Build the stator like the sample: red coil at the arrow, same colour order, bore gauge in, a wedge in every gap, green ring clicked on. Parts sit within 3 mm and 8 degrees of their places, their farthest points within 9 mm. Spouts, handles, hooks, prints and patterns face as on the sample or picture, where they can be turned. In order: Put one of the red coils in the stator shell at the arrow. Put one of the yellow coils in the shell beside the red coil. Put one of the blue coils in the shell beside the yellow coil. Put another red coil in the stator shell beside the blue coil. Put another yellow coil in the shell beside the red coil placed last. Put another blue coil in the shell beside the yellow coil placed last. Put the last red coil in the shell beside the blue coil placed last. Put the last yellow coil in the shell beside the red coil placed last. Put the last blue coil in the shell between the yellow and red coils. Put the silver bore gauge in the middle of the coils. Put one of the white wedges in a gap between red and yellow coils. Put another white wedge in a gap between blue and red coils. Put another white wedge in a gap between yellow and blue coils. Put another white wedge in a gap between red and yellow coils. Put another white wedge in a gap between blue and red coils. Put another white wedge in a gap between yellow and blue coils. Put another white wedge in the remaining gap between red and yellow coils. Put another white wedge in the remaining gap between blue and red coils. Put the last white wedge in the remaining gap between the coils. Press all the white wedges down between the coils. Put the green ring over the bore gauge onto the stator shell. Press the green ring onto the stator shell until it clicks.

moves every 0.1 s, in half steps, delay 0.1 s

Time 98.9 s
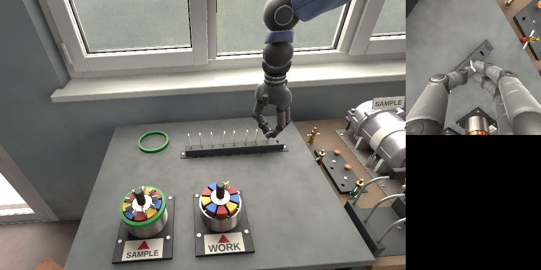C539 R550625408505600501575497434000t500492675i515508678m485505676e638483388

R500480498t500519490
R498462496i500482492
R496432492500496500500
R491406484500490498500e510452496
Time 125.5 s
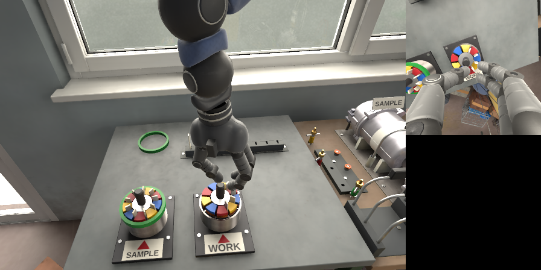C539 R511604345512599505593490466013t500481677i515518678m485517678e583466390

R520496617500520504500e582494507
R518496619500520504500e582500507
R520496619502522506500e572506503
R520498619502522506500e564506502
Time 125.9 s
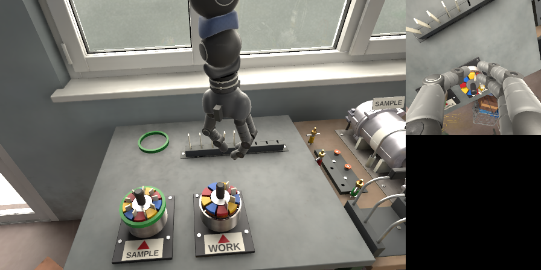C539 R515604371509600502587493452013t500481677i515518678m485517678e600464392

R520498619500520504500e558508502
R520498611500518504500e544510500
R518506599502518504500e532514501
R513526576502514504500e514524501
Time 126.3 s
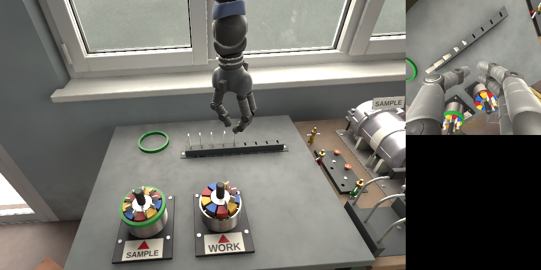C539 R519605397506600500579495439013t500481677i515518678m485517678e609466392

R508542548502508502500
R503544520
R498530504
R498514496
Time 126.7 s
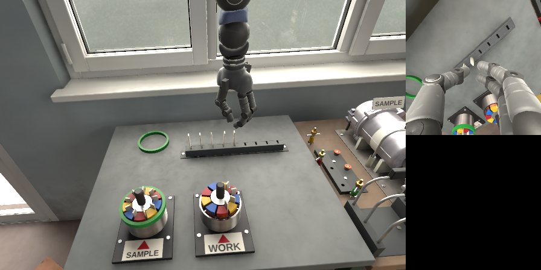C539 R521614407506600500576496435013t500481677i515518678m485517678e609471392

hold
R500498496
hold
hold
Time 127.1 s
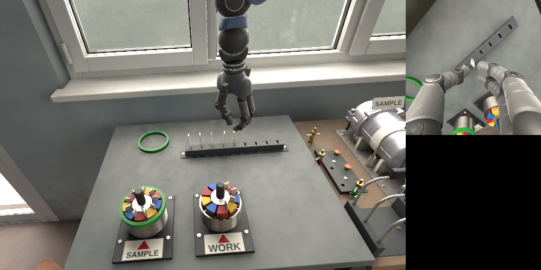C539 R521615407505600501576496435013t500481677i515518678m485517678e609472392

R498506496500502500500
R496516494
R496522492500502500500
R496522494t500504500i500496500m500496500
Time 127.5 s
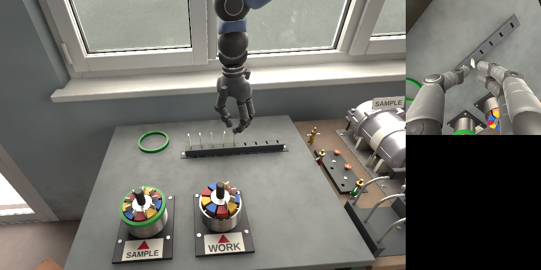C539 R520618406505600500575496434013t500481677i515518678m485517678e608473392

R498522496t500505500m500495500
R500524496t500505500i500496500m500495500
R500520496t500505500i500495500m500495500
R500512498t500505500m500495500
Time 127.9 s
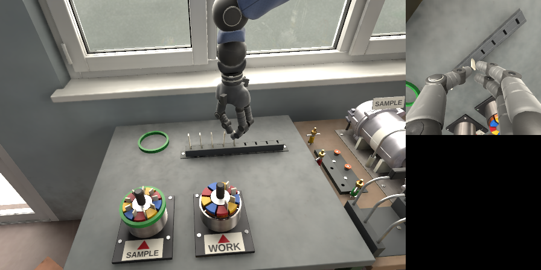C539 R520624406505600500575496434003t500487677i515513678m485512678e606478393

R500504498t500505500i500495500m500495500
Ri500495500
Rt500504498i500496499m500496499
Rt500513493i500490495m500491495
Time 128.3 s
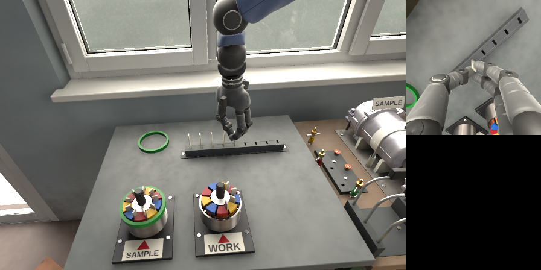C539 R520625406505600500575496434000t500491677i515509678m485507678e606479393

Rt500520489i500485492m500485492
R498484498t500521488i500483491m500485492
R498464496t500519489
R498434492500502500500t500519490e510464498
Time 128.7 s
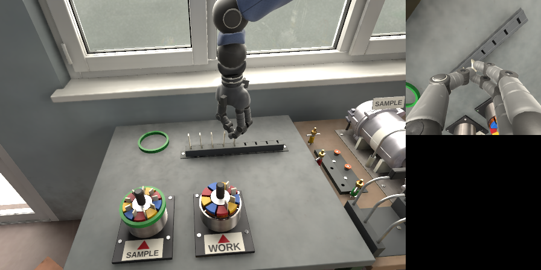C539 R520622406505600500575496434000t500494675i515508677m485503676e607477393

R495410484e512448496
R489396460498506500500t500518490e516446495
R481390433496510498500i500483492e510450496
R474398405494514498500e492452494
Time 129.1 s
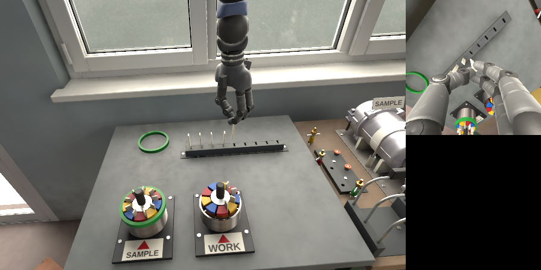C539 R518601398505600499572496431000t500494675i515508677m485503676e610465391

R468410383494516496500e486462497
R465434373492518496500e470478497
R465460371492518496500
R465482371492518496500
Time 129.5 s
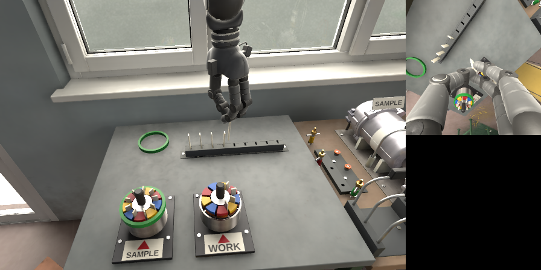C539 R511587372506600495562493422000t500494675i515508677m485503676e605458391

R465494371492520496500
R465500373492518496500e444516502
R468502381492516496500e442516500
R474512405494514496500e452524502
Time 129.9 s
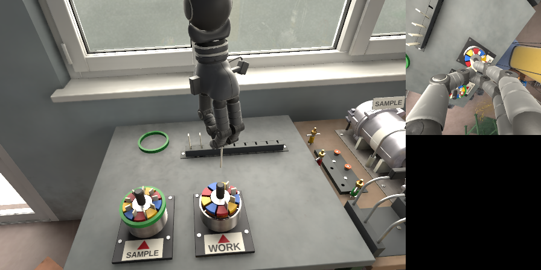C539 R505586349507599490553488416000t500494675i515508677m485503676e596460391

R483530431494510498500e464536501
R491554462496506500500
R497570484498502500500
R500562494
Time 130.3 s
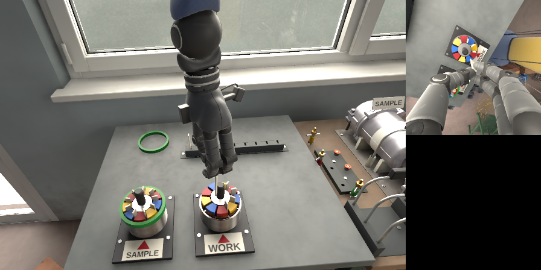C539 R502597337507599487547485413000t500494675i515508677m485503676e585470391

R500540496
R498518496
hold
hold
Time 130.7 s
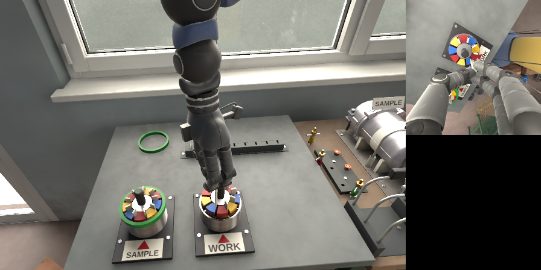C539 R502603337507599486547485413000t500494675i515508677m485503676e584474391

hold
R502502500500506500500
R504506500498510498500
R502506500498508498500
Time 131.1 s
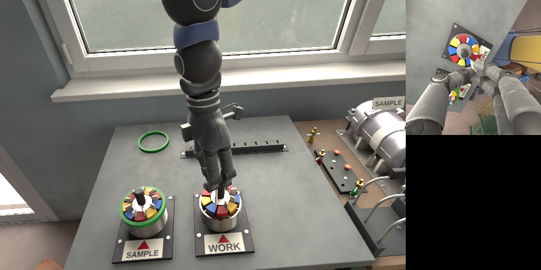C539 R502604337507599486543484411000t500494675i515508677m485503676e585475391

R500504498500504500500t500517491i500482491
R500508494502502500500
R500512492504500498500
R498514488510500498500e470502495
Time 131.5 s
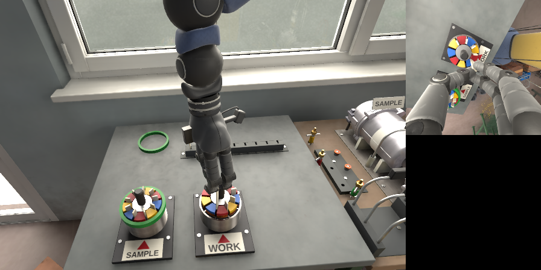C539 R502606337508599486542484410000t500494675i515508677m485503676e584477391

R495514484516500497500e454498492
R496508488512500498500
hold
hold
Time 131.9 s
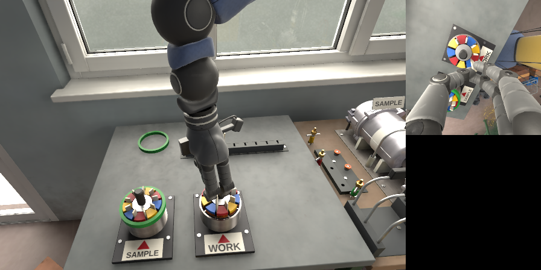C539 R502608335509599494541490409000t500494675i515508677m485503676e578476390

hold
R500514496502496500500
R498530494502492500500
R498538494502490498500
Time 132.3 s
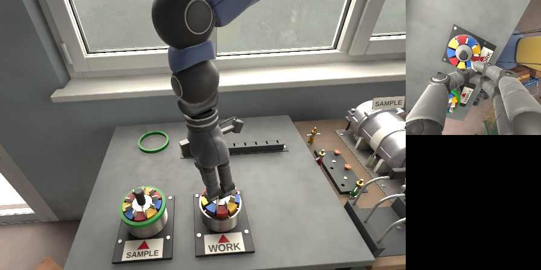C539 R502611335509599494544491411000t500494675i515508677m485503676e576478390

R500538496502490500500
R502538498500492500500
R502534498500496500500
R500530496
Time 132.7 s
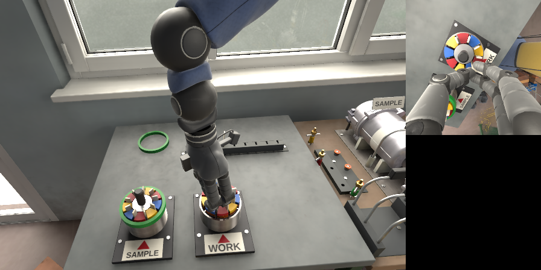C539 R502619335511599495549491413000t500494675i515508677m485503676e574483390

R500522496
R500514496
R498508496
R498504496
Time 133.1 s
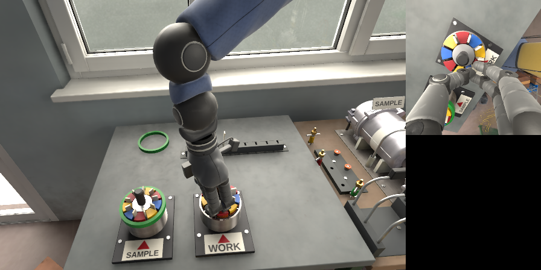C539 R502623335510599495549491413000t500494675i515508677m485503676e573486390

hold
hold
R500500496500494500500t500509496i500490496m500493497e498494500
R500498496500490500500t500499500i500499500m500499500
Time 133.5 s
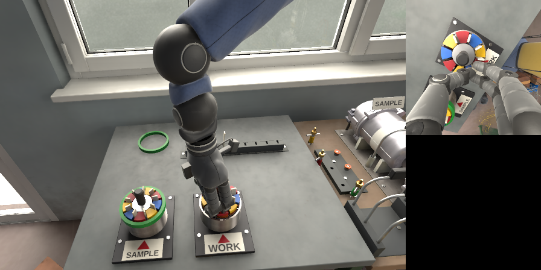C539 R502623335510599496550491414000t500494675i515508677m485503676e573485389

R500498498500490500500t500498500i500501500m500501500
R500496498498490500500t500498500i500503500m500503500
R500486498t500497500i500504500m500504500
R500468498t500492501i500507500m500509501
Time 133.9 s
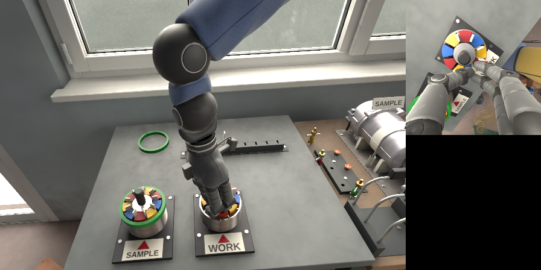C539 R502622335510599495555490417000t500491675i515512678m485506676e573484389

R500442496t500492501i500507500m500509501
R500424500t500493501i500504500m500508501
R501428514500498500500t500496501m500505501
R505446536500496500500m500503501e534456505
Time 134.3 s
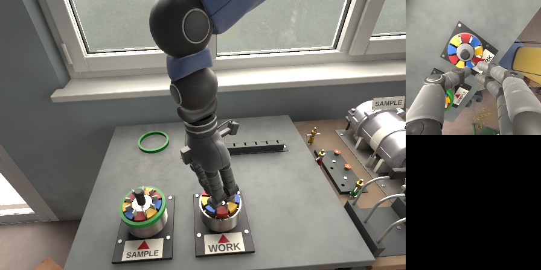C539 R502608336510599496556491418011t500483676i515517678m485515677e576475390

R510468566500492502500e546470504
R513488590502490502500t500499500e556480508
R518498607502488502500m500501500e562490508
R518496615502488504500e558488504
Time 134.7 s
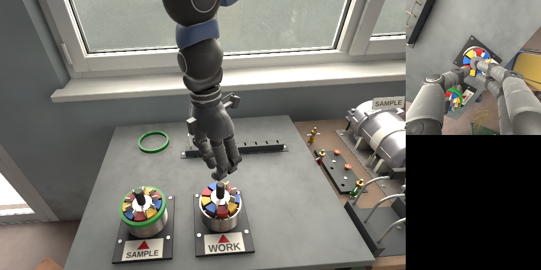C539 R505604355509600497562492422013t500481677i515517678m485517678e587469391

R518498617502488504500
R518494617502488504500
R518496617502486502500
R518498615504486502500
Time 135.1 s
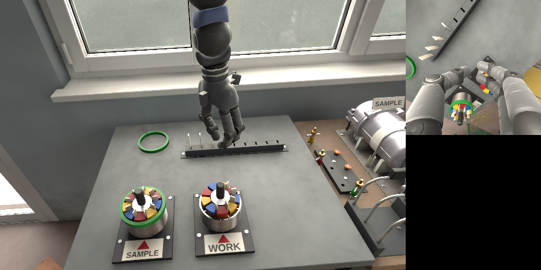C539 R509604381507600498570493428013t500481677i515517678m485517678e598467392

R516500609504488502500e526496501
R516506597504490502500e514496499
R511524572504492502500
R508542546
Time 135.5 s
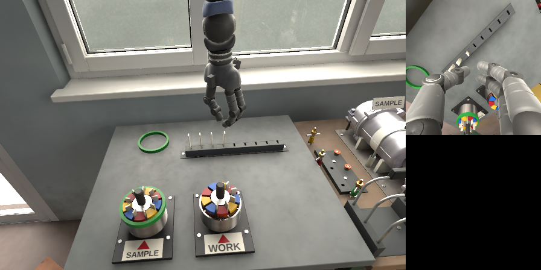C539 R513607403506600499575495434013t500481677i515517678m485517678e602467392

R503540522502498502500
R500532504
R500516498
hold
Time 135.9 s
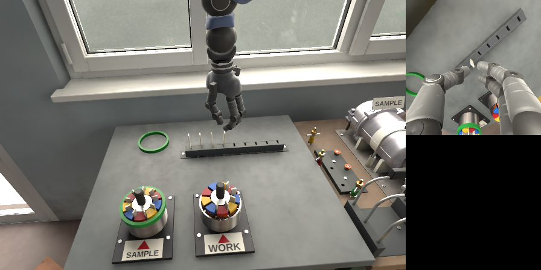C539 R513615406505600500576496435013t500481677i515517678m485517678e601472392

hold
hold
R496506494
R494516492
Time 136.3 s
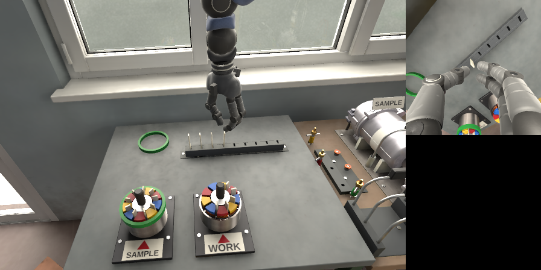C539 R513616406505600500576496435013t500481677i515517678m485517678e601472392

R494522490
R496524492t500504500i500497500m500496500
R498524494t500505500i500496500m500495500
R500522496t500505500
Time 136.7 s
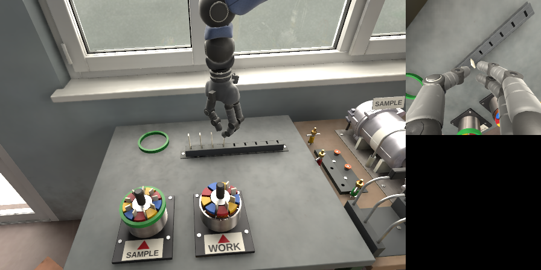C539 R512621405505600500576496435008t500484677i515515678m485515678e599476392

R500518498t500505500i500496500m500495500
R500514498t500505500i500496500m500495500
Rt500505500i500496500m500495500
Ri500496500m500496500
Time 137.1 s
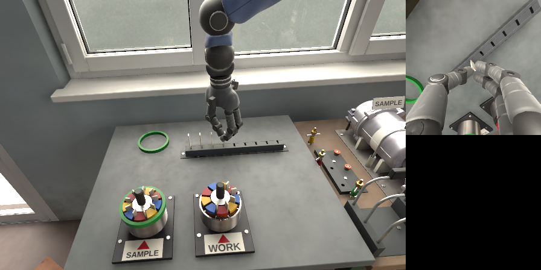C539 R512625405505600500576496435000t500490677i515511678m485509678e598479393

Ri500496500
Rt500508496i500495497m500495497
Rt500516491i500489494m500489494
R498484498t500522487i500484491m500484491
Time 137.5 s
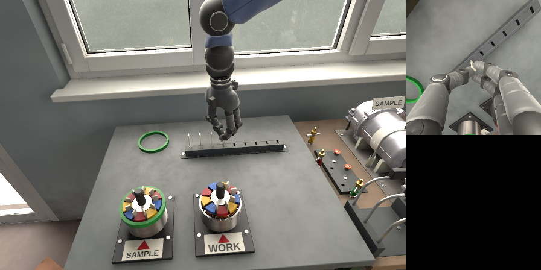C539 R512625405505600500576496435000t500493675i515509677m485505676e598479393

R498468496t500520489m500486493
R498440494500502500500i500484493e510466500
R497416486500506500500t500518490e512452498
R493400464500516500500e520452497
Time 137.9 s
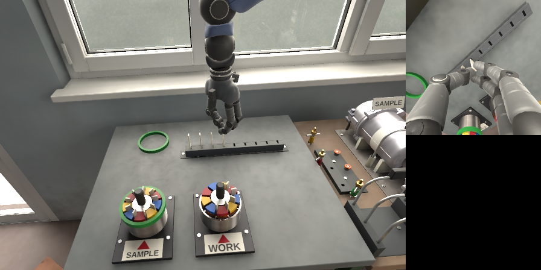C539 R512616405505600500575497434000t500495674i515509677m485504676e600474392

R488398440498526500500e518458495
R481398415494540502500e518462495
R478408391492550500500e510472496
R474428381492556500500e500486498
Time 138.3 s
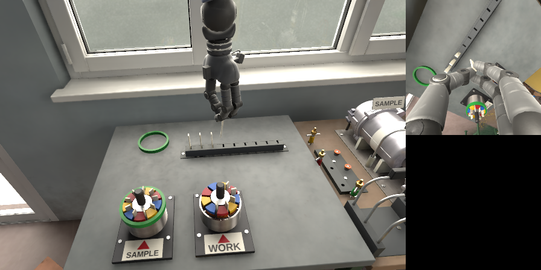C539 R509595390502600498557497418000t500495674i515509677m485504675e605464391

R473454377490558500500
R473476375490560498500
R473492377490558498500
R474500381490556498500e474526503
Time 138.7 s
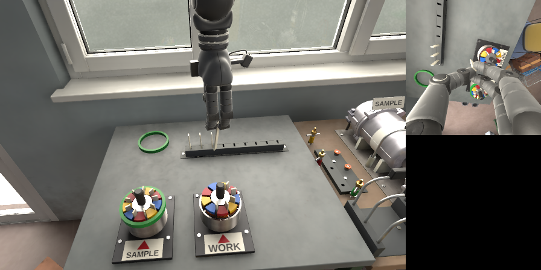C539 R503586361499600491512491401000t500495674i515509677m485504675e602464392

R478504391490552498500
R481516413492540498500
R488534438492526498500
R493556468494514498500
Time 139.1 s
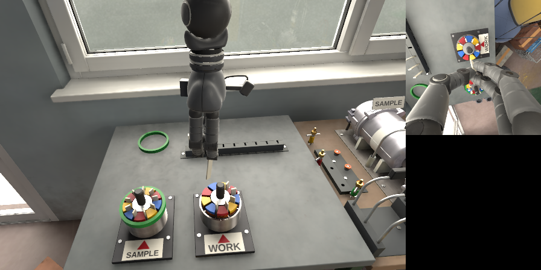C539 R499589343497599487484487402000t500495674i515509677m485504675e597468392

R498570488
R500558496t500517491i500483492e494538500
R500538496
R500516496502500502500
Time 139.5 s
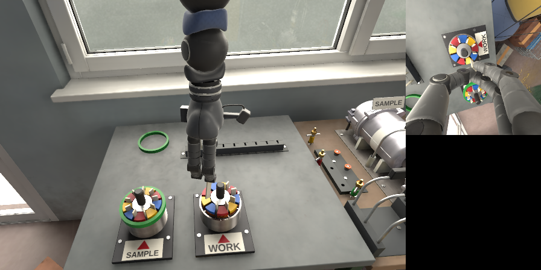C539 R499602341498599485480484403000t500495675i515509677m485504675e594478392

hold
hold
hold
R500502498498504498500
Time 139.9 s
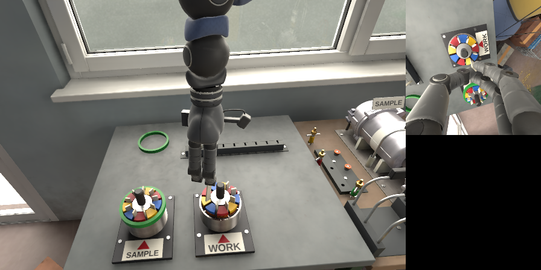C539 R499603341497599485480485403000t500495675i515509677m485504675e594479392

R502506498498508496500
R502506498
R502506496
R500508496500502498500
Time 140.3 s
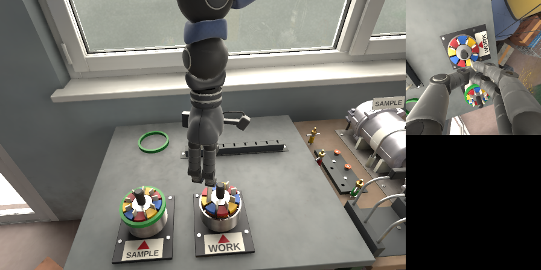C539 R499605341498599484476484404000t500495675i515509677m485504675e594480392

R496512494502502496500
R492514492506500492500
R488514490510500488500
R492508492508500490500
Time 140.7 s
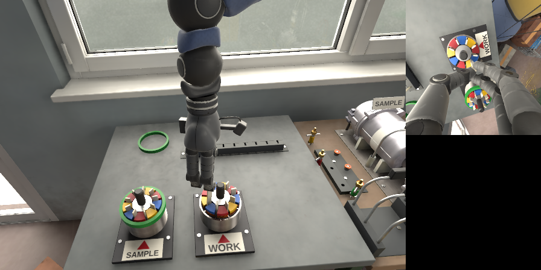C539 R498608340503599488475489404000t500495674i515508677m485504675e585481392

R498504494
hold
hold
R500518498500496500500
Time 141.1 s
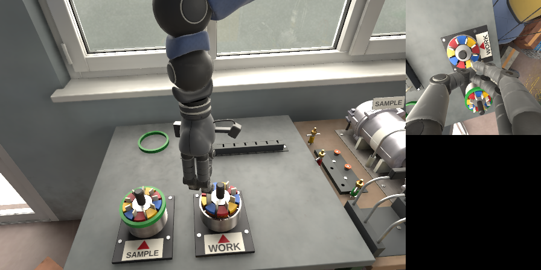C539 R497608340505599489475491404000t500495674i515508677m485504675e583481391

R498534496502492500500
R498542496502490498500
R500542498502490498500e484522497
R502542496500492500500e492520498
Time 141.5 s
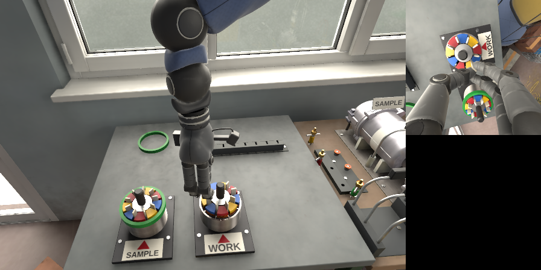C539 R497615340507599490481491402000t500495674i515508676m485504675e579485391

R504540496e496526498
R502534498502498500500
R500524498
R500518496
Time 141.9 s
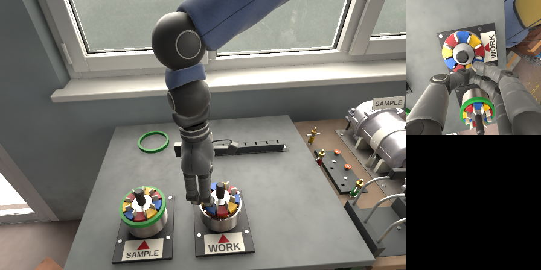C539 R497622339508599490483492402000t500495674i515508676m485504675e577489390

R500512498500500502500
R502508498
hold
R502504498
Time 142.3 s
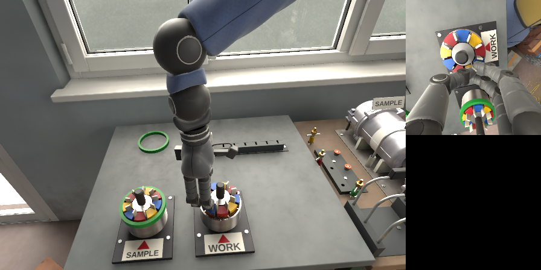C539 R497623339507599490483491402000t500495674i515508677m485504675e578489390

hold
Rt500512494i500486494m500490496
R502500498500496500500t500504498i500495498m500497499
R502498498500490500500t500499500i500501500m500501500
R502498498500490500500t500498500i500502500m500502500
R502496498500490502500t500497500i500503500m500503500
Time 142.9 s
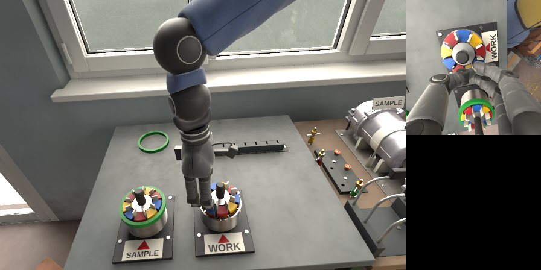C539 R497623339507599490487491401000t500493675i515510677m485505676e578489390

R500484498t500496500i500504500m500504500
R500466496500498500500t500491501i500508500m500509501
R500438498t500492501m500509501
R500420502500498500500t500493502i500503501m500507502e516446503
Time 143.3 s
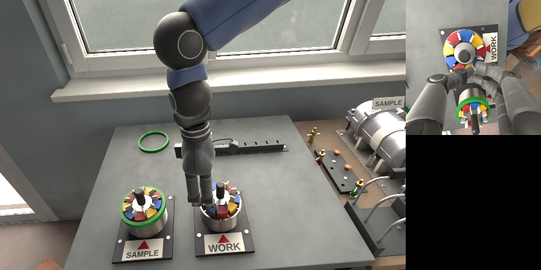C539 R497618339507599490491491401004t500487675i515516677m485511676e579485391

R499428522500490500500m500504501
R502448546500480502500
R505472578500466502500t500499500m500502500
R508492604502456504500
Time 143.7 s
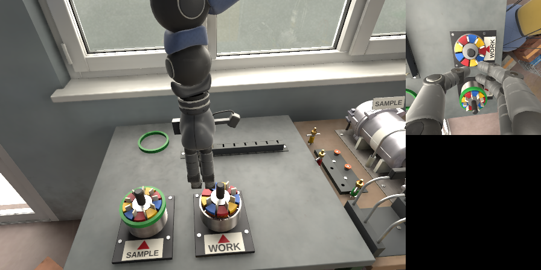C539 R498605347506599491502491400012t500482677i515518678m485516678e585475391

R506498620502450504500e532478503
R507498624502448504500e524472501
R509496626504446504500
R509496624506446504500
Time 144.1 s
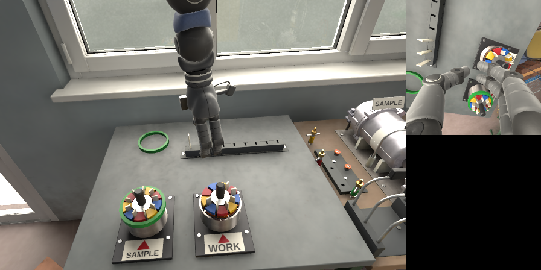C539 R499605374506600494539492408013t500481677i515517678m485518678e590469392

R508498620504448504500
R506504610504452502500e496488498
R505522584504464502500
R502542554504476502500
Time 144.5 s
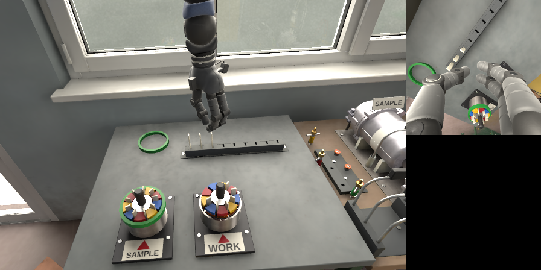C539 R501605397506600498567494426013t500481677i515517678m485518678e591466391

R501546526504486502500
R500534506
R500516496
hold
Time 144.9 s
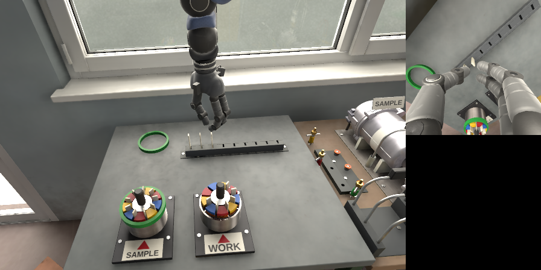C539 R501615405505600500576496435013t500481677i515517678m485518678e589471392

R500498496
hold
R500500496
R498508494
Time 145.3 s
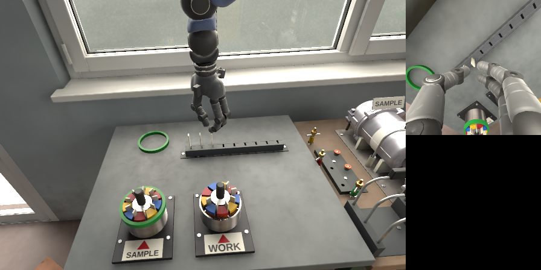C539 R501615405505600500576496435013t500481677i515517678m485518678e590471392

R498516494500502498500
R498520494
R498522494t500504500i500496500m500497500
R498524494t500505500m500496500
